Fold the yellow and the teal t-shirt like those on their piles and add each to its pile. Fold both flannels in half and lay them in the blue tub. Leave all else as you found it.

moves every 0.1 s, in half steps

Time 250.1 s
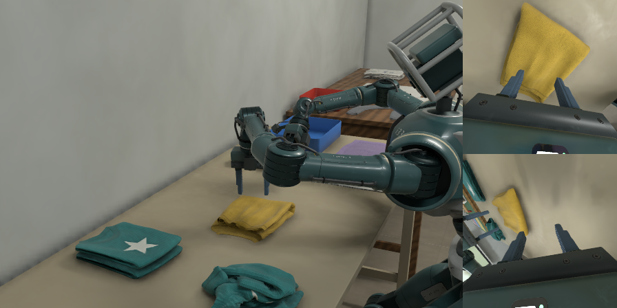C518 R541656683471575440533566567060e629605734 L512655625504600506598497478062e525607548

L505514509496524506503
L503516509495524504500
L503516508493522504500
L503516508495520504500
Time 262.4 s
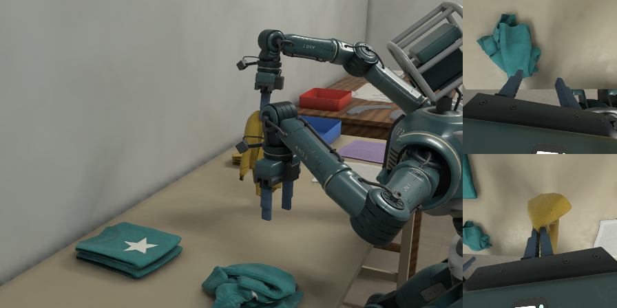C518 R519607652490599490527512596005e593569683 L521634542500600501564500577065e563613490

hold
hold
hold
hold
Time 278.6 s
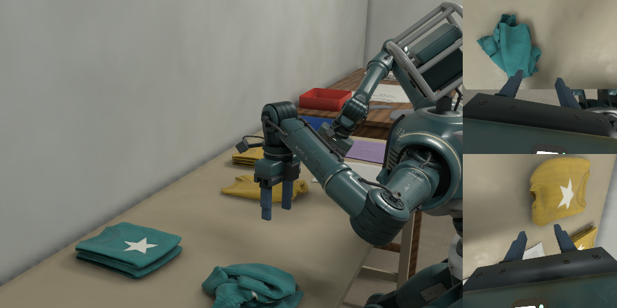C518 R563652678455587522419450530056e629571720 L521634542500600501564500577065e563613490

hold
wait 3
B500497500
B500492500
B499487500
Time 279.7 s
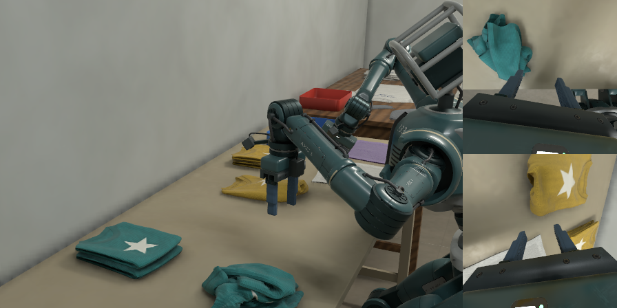C518 R567652687455587522419450530056e633571728 L525634550500600501564499577065e568613498

B499471499
B499468499
B499466500
R501500502 B500465500
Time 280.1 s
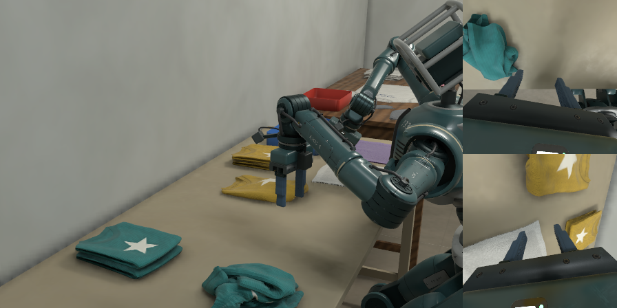C518 R573652699455587522419450530056e639571740 L532634563500600501564500577065e574613510

B500463500
B499462500
B499461500
B499462499
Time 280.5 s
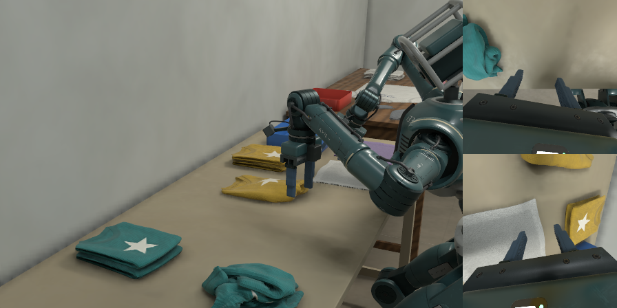C518 R581652713455587522419450530056e646571755 L539634577500600501564500577065e581613525

B499461499
B499462500
B500464500
B500466500
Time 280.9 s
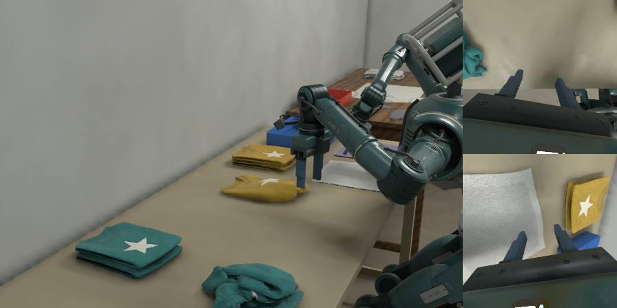C518 R588652728455587522419450530056e654571769 L546634592500600501564500577065e588613539

B500467500
B499470500
B499472500
B499476500
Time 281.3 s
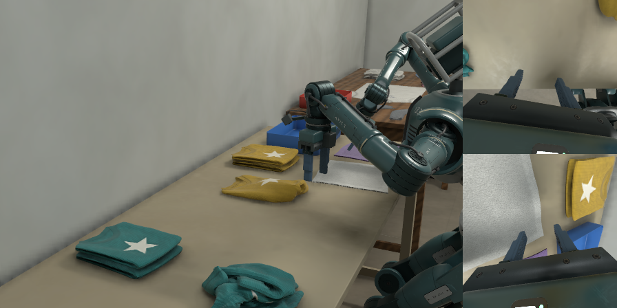C518 R594652740455587522419450530056e660571781 L552634604500600501564500577065e594613551

B500479500
B500483500
B500486500
B500490499
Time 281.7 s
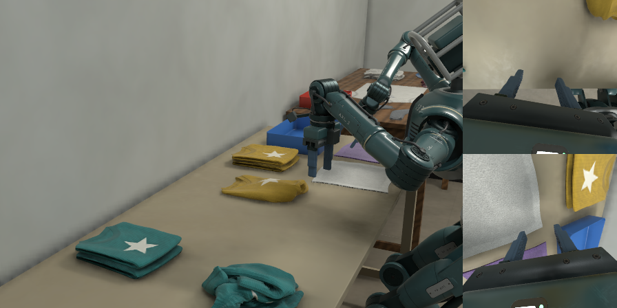C518 R597652747455587522419450530056e663571788 L556634611500600501564500577065e598613558

B500494499
hold
hold
R497502497497504499500 L497502503502500499500
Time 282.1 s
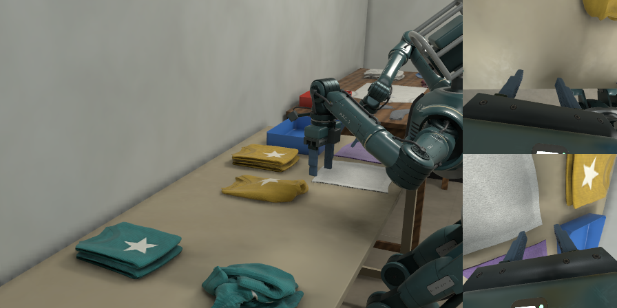C518 R598652749455587522419450530056e664571789 L556634612500600501564500577065e598613560

R493502492493508498500 L496506506504498499500
R490504489490510497500 L492508509503498497500
R487504487490512495500 L491508510505498496500
R485504486488512496500 L489510512507498496500
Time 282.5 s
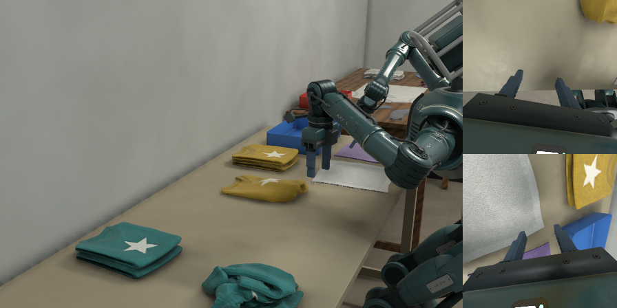C518 R596653747459589520420454539056e661571788 L555636614502600503563496578065e597613560

R484504484486514496500 L489512512507498496497
R483506482484516495500 L487512513507498496500
R483508481483518493500 L486512513507496496500
R480506477483520493500 L486514515509496495500
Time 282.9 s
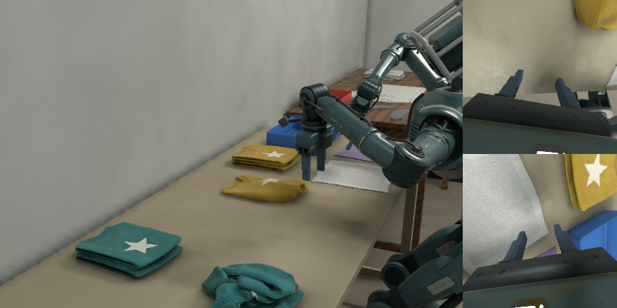C518 R593654743464592514424463553056e657573788 L552638617505599509561490579065e596613561

R478506478481522494497 L485514518509496495500
R477506476481522494500 L483516518509498495500
R476508474478522493500 L483516518511498494500
R476508472478524493500 L483516518510496492500
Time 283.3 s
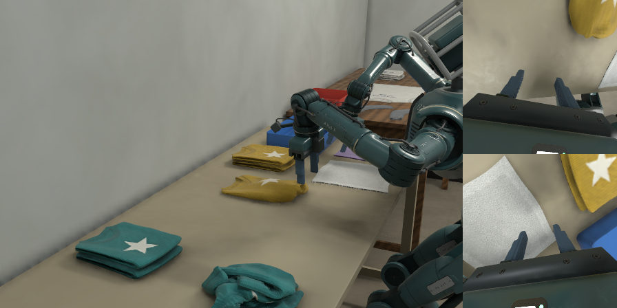C518 R588655738471596505432476570053e651576786 L548642621509598516559482579062e594612562

R474508473477524493500e476510491 L481516519510494492497
R471506472477526493500e476512491 L480518522513496494500
R473506471476526491500e475518494 L482520521513496494500
R473506469476526491500 L480518522512496492500
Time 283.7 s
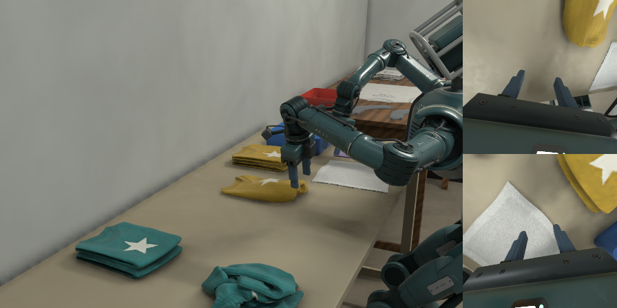C518 R582657732477597493446493584053e646579785 L544645625514596524555472579059e591612564

R471506470476526491500 L480516522510496492500
R471508472476526491500 L480518522511496494500
R471508470476526491500 L480518522513496494497
R470506468475528494500 L480518522512496492500
